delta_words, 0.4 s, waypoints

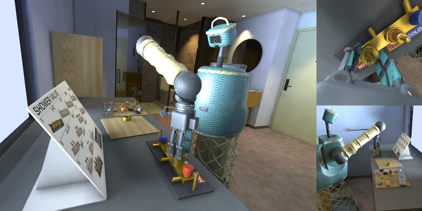R 103 286 501, 1 100 -1, 56 0 83, 50. Base. Camera 364, 2 25 97, 100 -9 0

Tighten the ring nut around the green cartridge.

R left 2 down 2 away 1 tipaway 1 cw 51 close 8 B500500500
